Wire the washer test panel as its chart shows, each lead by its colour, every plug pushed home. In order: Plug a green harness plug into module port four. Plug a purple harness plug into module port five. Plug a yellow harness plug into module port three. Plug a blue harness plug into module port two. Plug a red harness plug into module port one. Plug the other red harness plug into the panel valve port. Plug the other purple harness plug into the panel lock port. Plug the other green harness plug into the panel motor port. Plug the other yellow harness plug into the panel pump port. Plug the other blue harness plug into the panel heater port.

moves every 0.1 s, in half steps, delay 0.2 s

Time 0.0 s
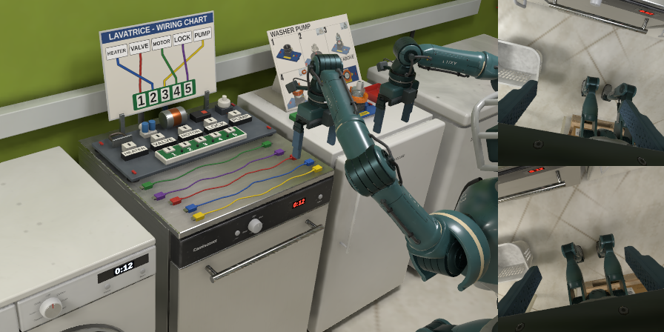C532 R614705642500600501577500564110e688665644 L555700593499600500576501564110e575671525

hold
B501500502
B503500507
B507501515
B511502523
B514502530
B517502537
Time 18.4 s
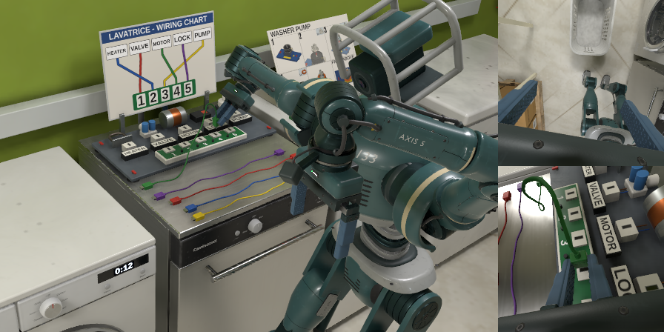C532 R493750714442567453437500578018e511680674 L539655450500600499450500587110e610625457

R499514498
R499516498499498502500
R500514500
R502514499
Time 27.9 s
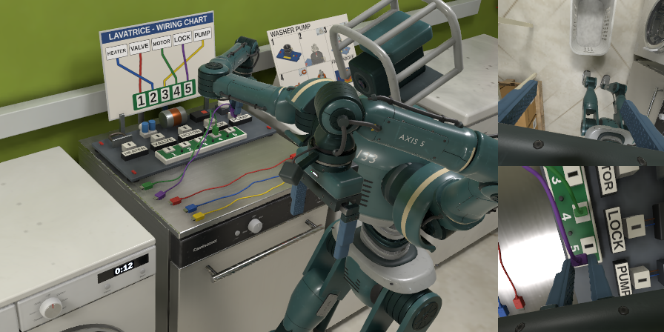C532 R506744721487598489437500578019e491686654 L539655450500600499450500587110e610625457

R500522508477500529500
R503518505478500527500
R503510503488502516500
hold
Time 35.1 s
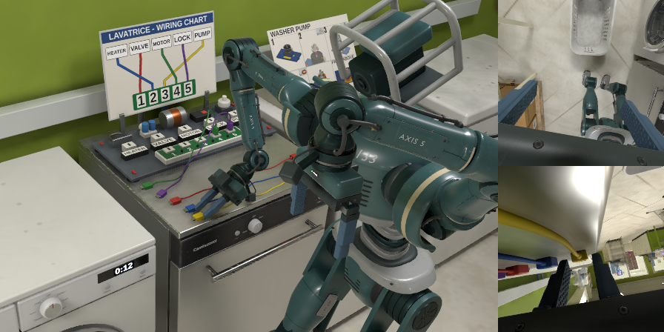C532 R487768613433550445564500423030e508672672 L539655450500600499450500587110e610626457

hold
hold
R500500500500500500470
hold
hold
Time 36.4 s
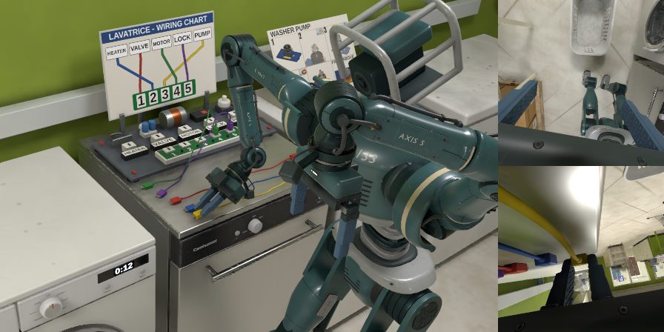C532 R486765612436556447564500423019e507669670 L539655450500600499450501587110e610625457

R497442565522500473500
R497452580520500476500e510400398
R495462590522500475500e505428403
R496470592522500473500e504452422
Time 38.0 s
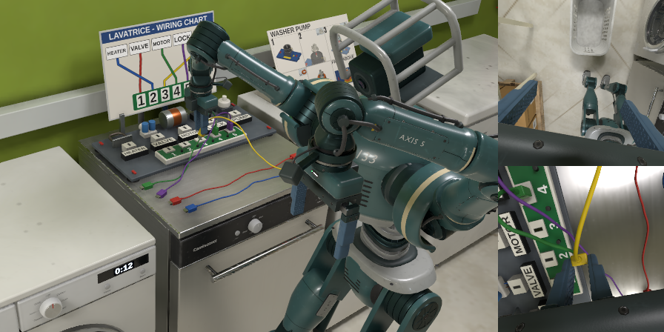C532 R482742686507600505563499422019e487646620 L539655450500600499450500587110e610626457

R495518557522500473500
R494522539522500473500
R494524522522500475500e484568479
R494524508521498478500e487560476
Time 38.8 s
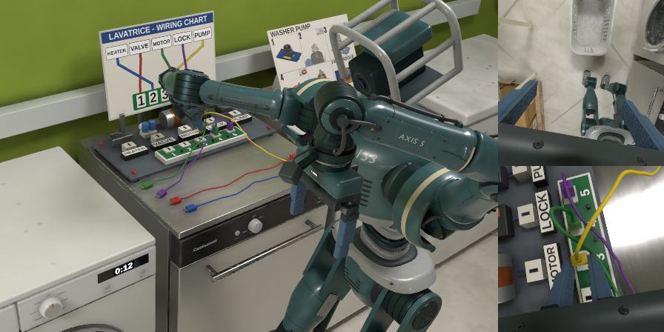C532 R480750703539587532563500422019e478675618 L539655450500600499450501587110e610625457

hold
hold
R499512502501500498500
R499522504
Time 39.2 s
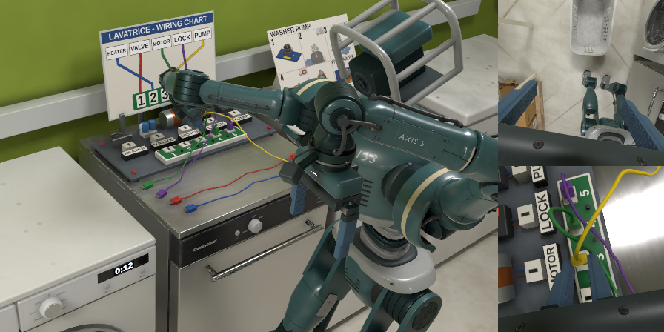C532 R480749703538587532563500422019e478675618 L539655450500600499450500587110e610625457

R499522502501498498500
R500516500
R499512498
R500512500
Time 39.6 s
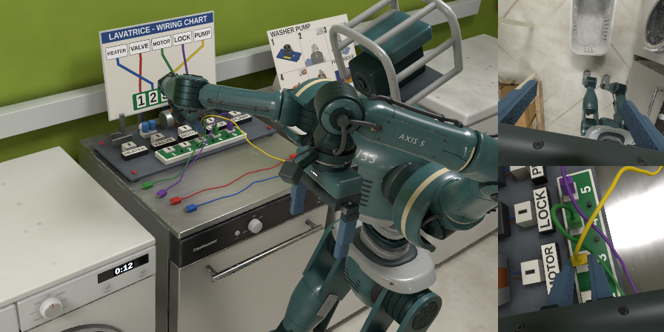C532 R480753704540586533564500423019e478679618 L539655450500600499450501587110e610625457

R500516500
R500518500
R500522500
R500528500
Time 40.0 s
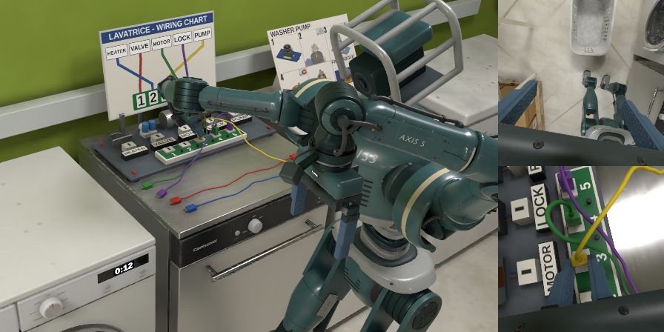C532 R480755703540585533564500423019e478681619 L539655450500600499450500587110e610625457

hold
hold
R500508500e500490506
R500498500
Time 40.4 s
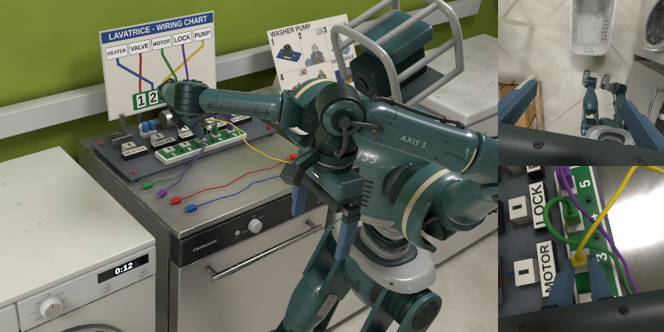C532 R480757703540585534564500423019e478683619 L540655450500600499450500587110e610625457

hold
R500496500
hold
hold
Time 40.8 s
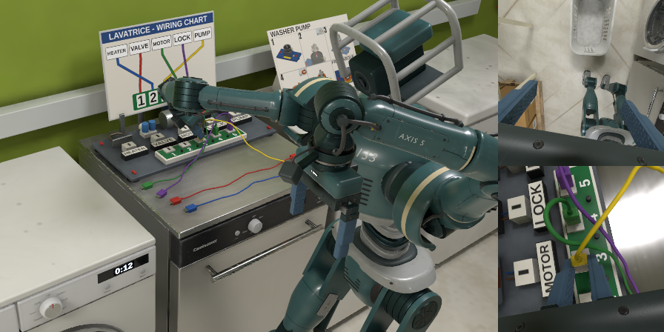C532 R480757703540586533564500423019e478681619 L539655450500600499450501587110e610625457

R500496500500500500511
hold
hold
hold
R498498499
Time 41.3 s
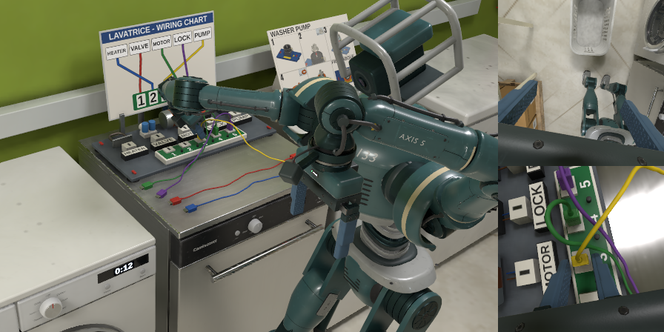C532 R480756704539586533564500423030e478680619 L539655450500600499450500587110e610625457

R492480494
R486458487497500503500
R484438478489500513500
R486424471482500524500e514402498
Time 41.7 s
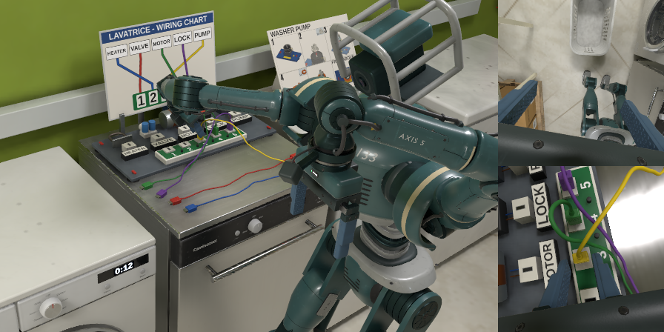C532 R479752702539587532564500423030e478677617 L539655450500600499450501587110e610625457

R491420461477500529500e524388498
R497422451477502529500e531396492
R502432437476502527500e537402484
R507444426474500528500
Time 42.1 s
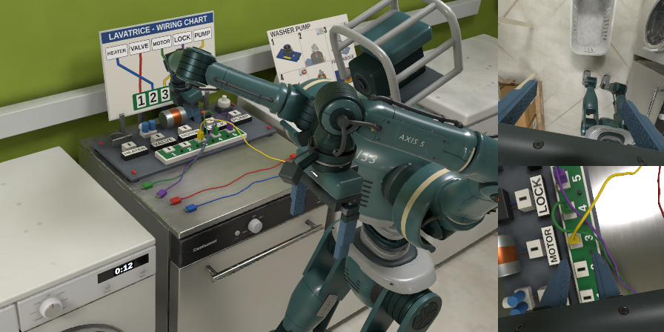C532 R477737695522596520564501423030e481661617 L539655450500600499450500587110e610626457

R515460417476500527500
R518478412476500527500e548424477
R519496410477500529500e551430488
R522510407475500530500e551438499
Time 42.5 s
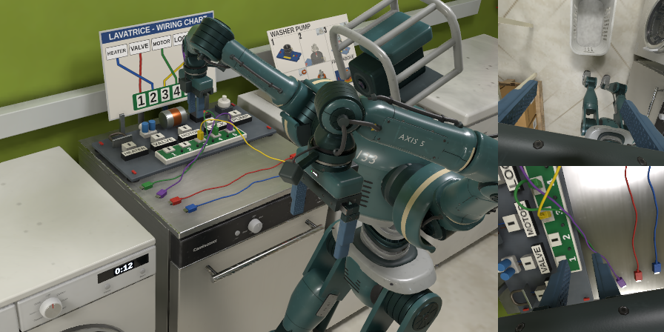C532 R479725676498600500563501423030e493636610 L539655450500600499450501587110e610626457

R523522411474500528500e550448516
R523532415476500527500e545458536
R521544418476500527500e539468560
R520550422476500527500e530486579
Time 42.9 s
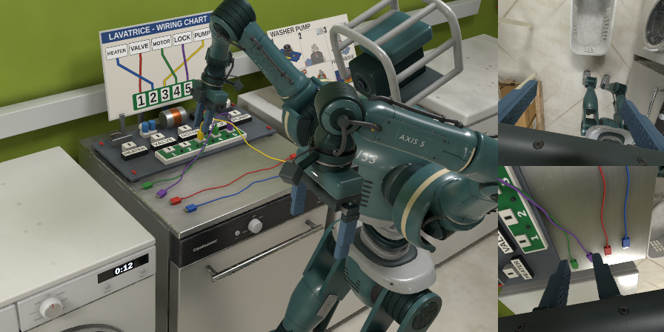C532 R483728658478596484563501423030e501626611 L539655450500600499450500587110e610626457

R517558427474500528500e502516584
R517564433474500528500e485542599
R513568441477500529500e481566615
R508570446477500529500e470594610
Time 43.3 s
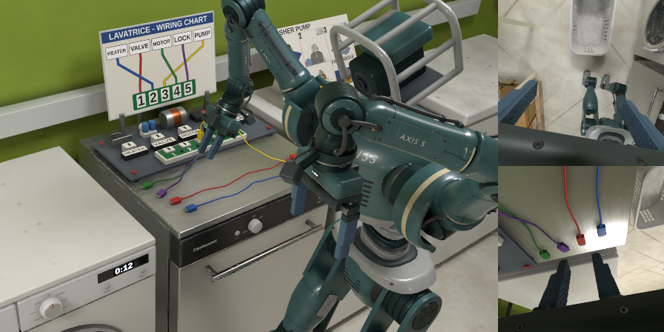C532 R488740641459585467563500422030e507624627 L539655450500600499450500587110e610626457

R503564458477500529500e476608602
R497556468477500529500
R494544477477500529500
R492532486478500527500
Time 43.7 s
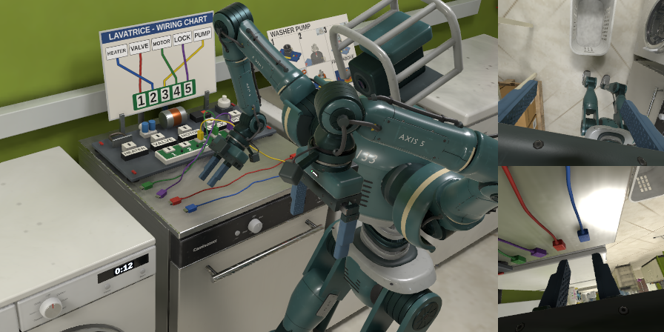C532 R489755630442566453563500422030e502643651 L539655450500600499450500587110e610626457

R495518491488500516500
hold
hold
hold
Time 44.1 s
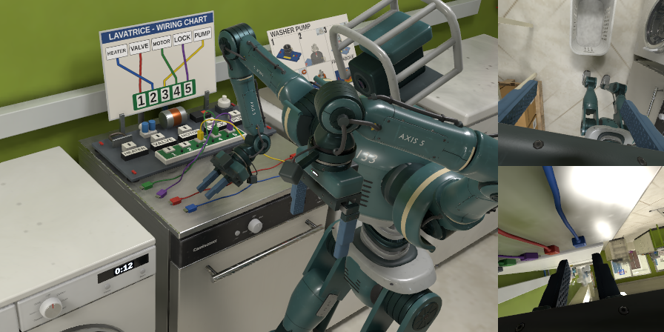C532 R487761627432550446562500422030e505661666 L539655450500600499450500587110e610626457

R487514491
R474526480500498500500
R471528479
R477524483
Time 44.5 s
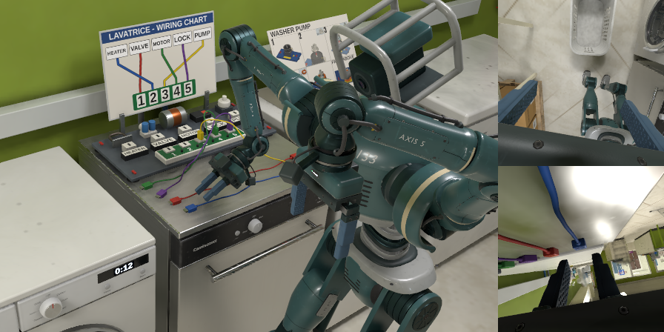C532 R485763625432550446563500422030e506662667 L539655450500600499450500587110e610626457

R484518488
R489514491
R494510493
R495504495
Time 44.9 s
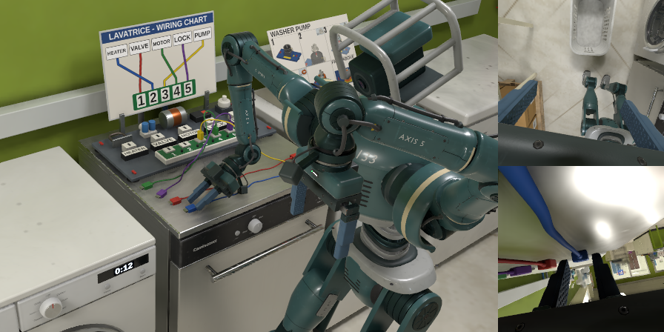C532 R481768622433550445563500422030e508669670 L539655450500600499450500587110e610626457

R498502499
hold
hold
R500500500499500498470
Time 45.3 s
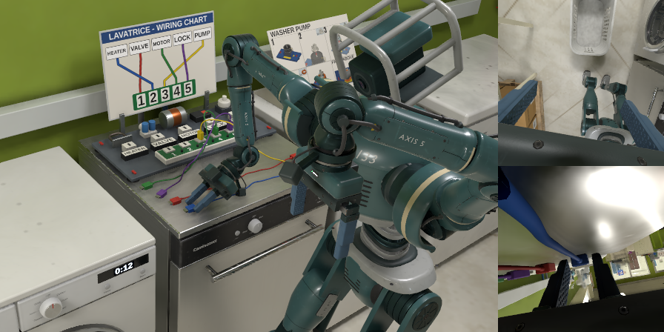C532 R480769621433550445563500422030e508669671 L539655450500600499450500587110e610626457

hold
hold
hold
R500496500
R498474501509500489500
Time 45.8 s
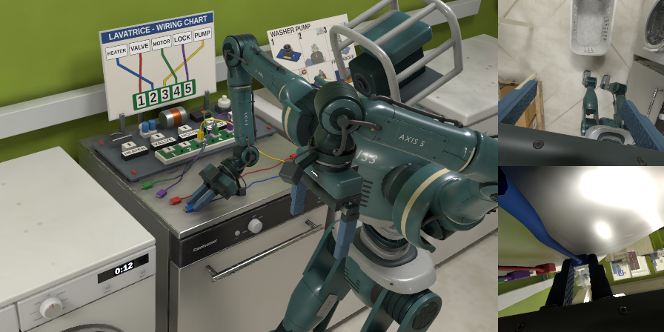C532 R480769621433550445563500422019e508669671 L539655450500600499450500587110e610626457

R499450502518500476500
R499428511523500471500
R496416524523500471500
R492414546524498473500e506362360
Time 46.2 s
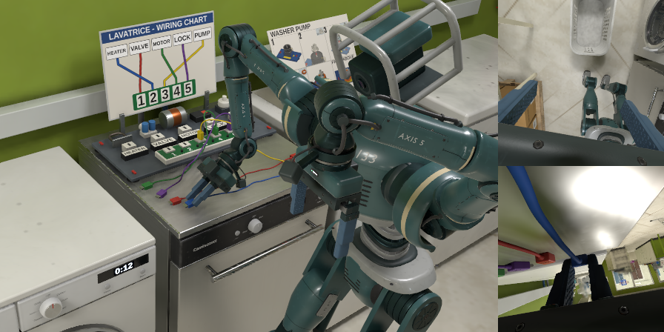C532 R480763622438560449563499422019e505657664 L539655450500600499450501587110e610626457

R491420567524500473500e500398340
R488434578523500471500e500438363
R486446587523500471500e498472401
R487458597523500471500
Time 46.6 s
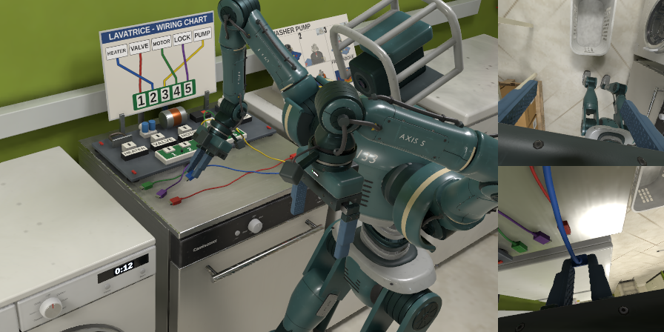C532 R479745632453580462563500422019e504628634 L539655450500600499450501587110e610625457

R485468599523500471500
R485476599523500471500
R485484599523500471500
R485492599524500473500e456554497
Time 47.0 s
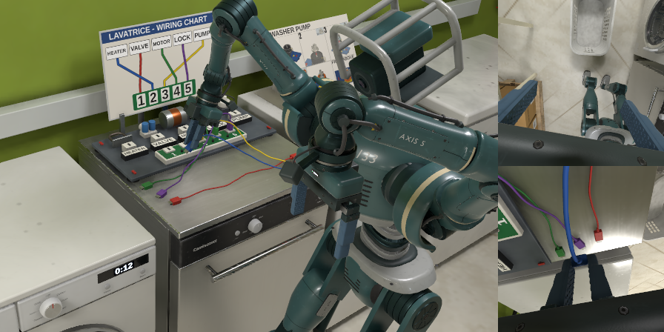C532 R476735652473594478563500422019e501627616 L539655450500600499450501587110e610625457

R486498601524500473500e457560510
R485506599524500473500e457568518
R487518597525500470500e457576524
R488536584524500473500
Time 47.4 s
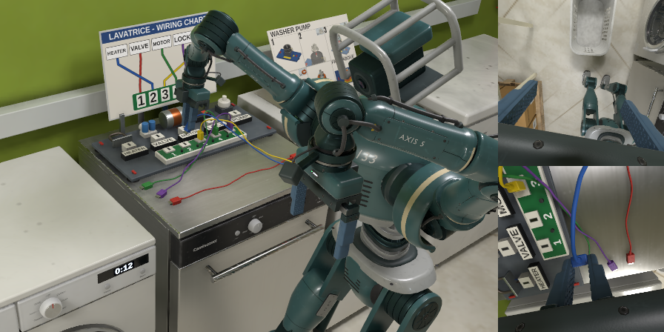C532 R473732674495600495563499422019e491639615 L539655450500600499450500587110e610626457

R487550568524500473500
R490556540526500472500
R493552514524500473500
R494542500524500473500
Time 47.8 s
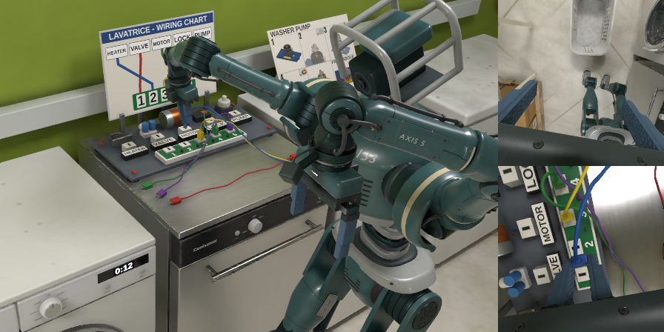C532 R470739693517598513563499422019e482658620 L539655450500600499450500587110e610625457

R495532495522498473500e490570470
R497520497512498484500e496540485
Re499512496
R500500500500500500500
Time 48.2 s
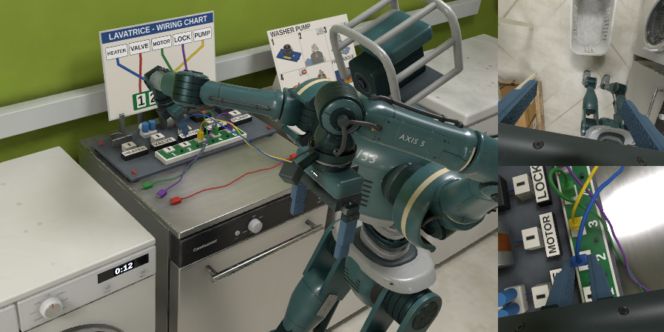C532 R469749695537588530563500422019e478676614 L539655450500600499450500587110e610626457

hold
hold
hold
hold
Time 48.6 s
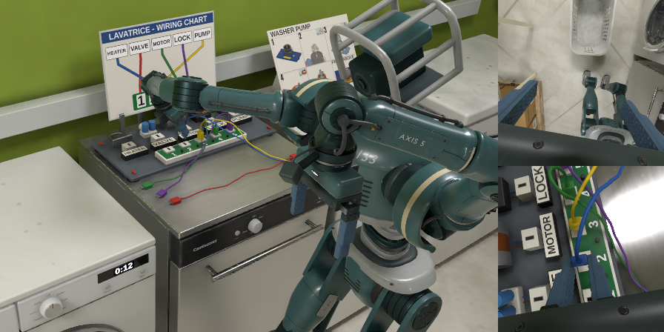C532 R468750694539587531563500422019e478678613 L539655450500600499450501587110e610626457

hold
R502510499502500499500
R504520499504498499500
R502520499
R500516500
R500512500
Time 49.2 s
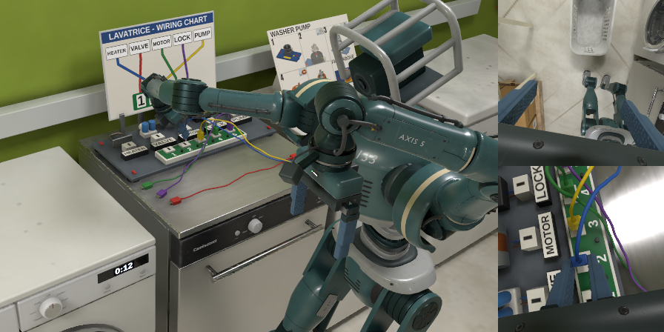C532 R469752694539586532563500423019e478679612 L539655450500600499450500587110e610626457

R500512500
R500514500
R500516500e500504506
R500522500
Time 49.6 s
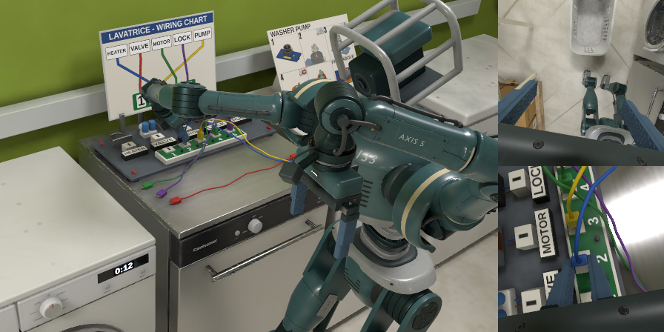C532 R469755694539586533564501423019e477682613 L539655450500600499450500587110e610626457

R500528500
hold
hold
R501506502
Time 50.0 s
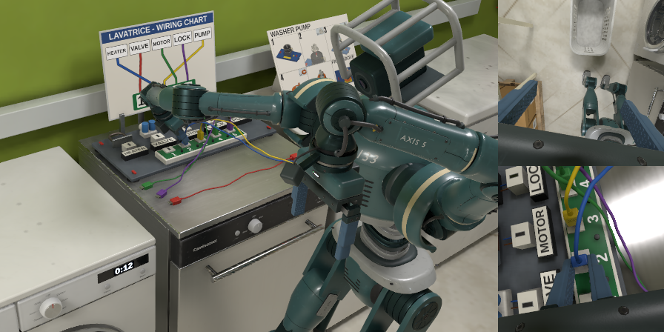C532 R469757694540585534564501423019e477683613 L540655450500600499450500587110e610625457

R501498502
R501496502
hold
hold
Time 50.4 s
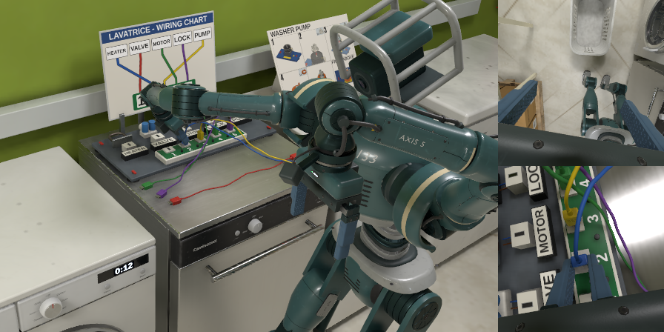C532 R469757694539586533564500423019e477682613 L539655450500600499450500587110e610626457

R500496500500500500511
hold
hold
hold
